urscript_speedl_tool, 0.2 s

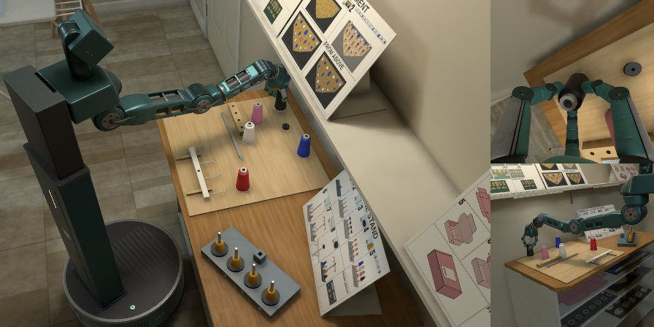R 202 1343 1623, 26 94 21, -61 32 -72, 34, tips 0 -25 152, 22 13 152, -22 13 152. Base. Camera 1440, 3 74 67, 100 -4 0

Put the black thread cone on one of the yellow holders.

speedl(in_tool([0.010, -0.059, -0.168, 0.00, 0.00, 0.00]), a=5)
rq_move(222)
set_thumb([0.000, -0.020, 0.013])
set_index([0.025, 0.017, 0.019])
set_middle([-0.021, 0.013, 0.014])
set_base([0.000, 0.000, 0.00])
